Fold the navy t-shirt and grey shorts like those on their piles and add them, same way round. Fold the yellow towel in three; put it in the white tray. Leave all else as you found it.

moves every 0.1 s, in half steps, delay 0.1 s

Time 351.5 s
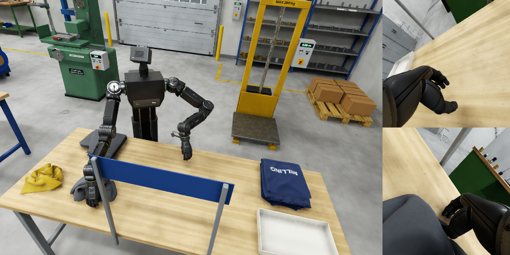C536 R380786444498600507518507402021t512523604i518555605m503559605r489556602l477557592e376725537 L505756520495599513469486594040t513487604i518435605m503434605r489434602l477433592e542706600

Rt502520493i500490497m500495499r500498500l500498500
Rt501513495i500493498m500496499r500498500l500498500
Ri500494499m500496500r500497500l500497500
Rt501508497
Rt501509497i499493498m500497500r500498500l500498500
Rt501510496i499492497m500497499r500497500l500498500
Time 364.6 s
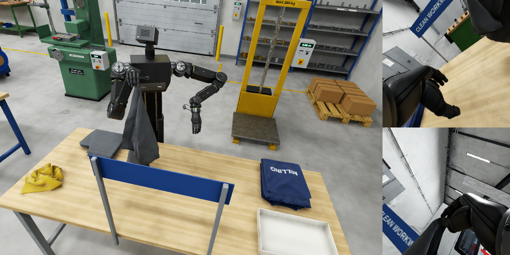C536 R443619496521542412510409459000t513538602i517549606m503547604r489543602l477545592e396688543 L522719545501599483493517598059t513497604i518425605m503425605r489424602l477422591e569663632

B494552471
B493557468
B493560466
B493563465
B493565464
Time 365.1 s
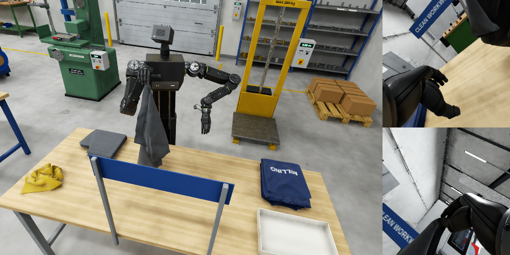C536 R455619506511542410505409458000t513538602i517549606m503547604r489543602l477545592e414688558 L539719546499599483505517598059t513497604i518425605m503425605r489424602l477422591e595663627

B493566463
B492567462
B492567462
B493566462
B493564464
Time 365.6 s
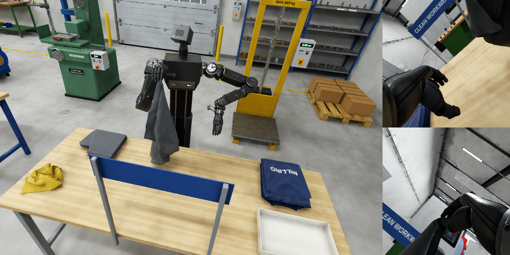C536 R471619515499542409500409458000t513538602i517549606m503547604r489543602l477545592e436688573 L559719544496599483518517597059t513497604i518425605m503425605r489424602l477422591e625663616

B493562465
B493560467
B494556469
B494551471
B494546474
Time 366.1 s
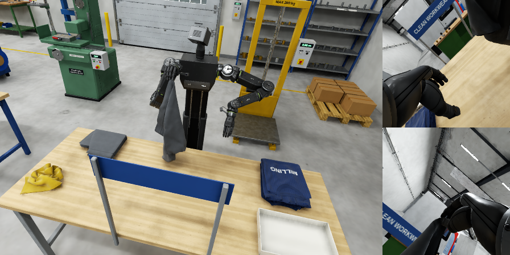C536 R485619522488542410495409458000t513538602i517549606m503547604r489543602l477545592e457688584 L576719540494599484529517594059t513497604i518425605m503425605r489424602l477422591e650663604

B495541477
B496535480
B496529483
B497522487
B498515492
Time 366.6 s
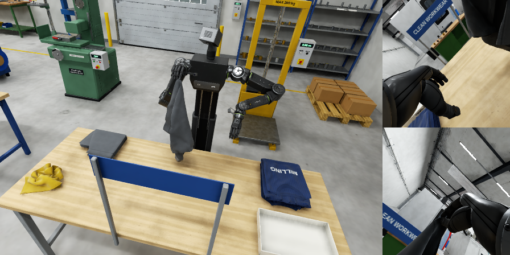C536 R493619525482542411492409459000t513538602i517549606m503547604r489543602l477545592e469688589 L585719537493599484535517592059t513497604i518425605m503425605r489424602l477422591e663663596

B499508496
hold
hold
hold
hold
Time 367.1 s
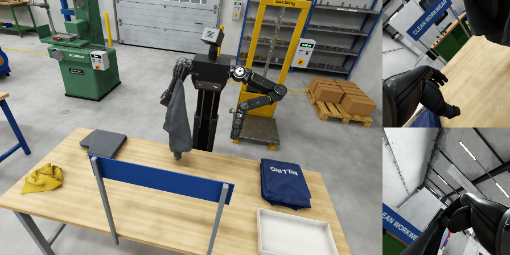C536 R493619525482542411492409459000t513538602i517549606m503547604r489543602l477545592e471688589 L585719537493599484536517592059t513497604i518425605m503425605r489424602l477422591e665663595

hold
Rt502515493
hold
hold
Rl500499500
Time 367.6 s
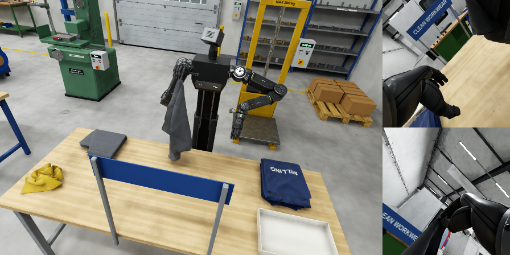C536 R494619525482542411492409459000t513538602i517549606m503547604r489543602l477545592e471688589 L586719537493599484536517592059t513497604i518425605m503425605r489424602l477422591e665663595

hold
hold
hold
hold
hold
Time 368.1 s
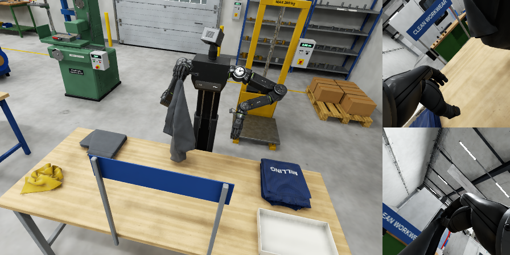C536 R494619525482542411492409459000t513538602i517549606m503547604r489543602l477544592e471688589 L586719537493599484536517592059t513497604i518425605m503425605r489424602l477422591e665663595

hold
hold
hold
hold
hold
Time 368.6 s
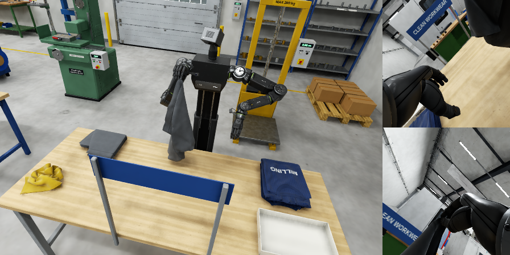C536 R494619525482542411492409459000t513538602i517549606m503547604r489543602l477544592e471688589 L586719537493599484536517592059t513497604i518425605m503425605r489424602l477422591e665663595

hold
hold
hold
hold
hold
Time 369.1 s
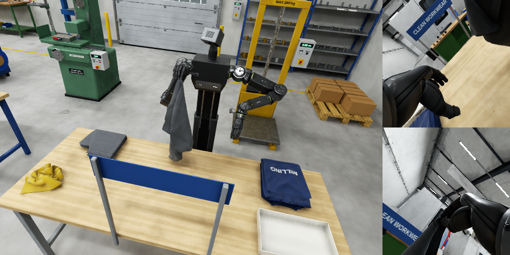C536 R494619525482542411492409459000t513538602i517549606m503547604r489543602l477544592e471688589 L586719537493599484536517592059t513497604i518425605m503425605r489424602l477422591e665663595

hold
hold
hold
hold
hold
